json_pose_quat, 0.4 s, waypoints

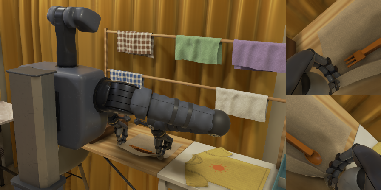R 407 -231 36, -7 0 -100, 100 -6 -7, 0, tips 15 43 122, 23 57 124, 6 56 124, -10 43 56, -22 42 51. L 422 -4 36, -8 0 -100, -100 6 8, 0, tips 16 -43 122, 24 -58 125, 6 -57 124, -10 -43 56, -22 -42 51. Base. Camera -715 -689 680, 86 43 -28, 46 -89 4
{"right": {"position": [0.407, -0.231, 0.036], "rotation": [0.024, -0.728, -0.684, 0.027], "gripper": 0.000, "thumb": [0.015, 0.043, 0.122], "index": [0.023, 0.057, 0.124], "middle": [0.006, 0.056, 0.124], "ring": [-0.010, 0.043, 0.056], "little": [-0.022, 0.042, 0.051]}, "left": {"position": [0.422, -0.004, 0.036], "rotation": [0.028, 0.685, -0.727, -0.029], "gripper": 0.000, "thumb": [0.016, -0.043, 0.122], "index": [0.024, -0.058, 0.125], "middle": [0.006, -0.057, 0.124], "ring": [-0.010, -0.043, 0.056], "little": [-0.022, -0.042, 0.051]}, "base": [0.000, 0.000, 0.000]}

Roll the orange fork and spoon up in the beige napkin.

{"right": {"position": [0.422, -0.234, 0.046], "rotation": [0.063, -0.726, -0.682, 0.062], "thumb": [0.017, 0.056, 0.117], "index": [0.022, 0.049, 0.121], "middle": [0.006, 0.050, 0.121], "ring": [-0.010, 0.044, 0.056], "little": [-0.022, 0.041, 0.051]}, "left": {"position": [0.438, -0.005, 0.045], "rotation": [0.061, 0.683, -0.725, -0.064], "gripper": 0.001, "thumb": [0.017, -0.056, 0.117], "index": [0.022, -0.050, 0.122], "middle": [0.006, -0.049, 0.120], "ring": [-0.010, -0.043, 0.055], "little": [-0.021, -0.042, 0.051]}}
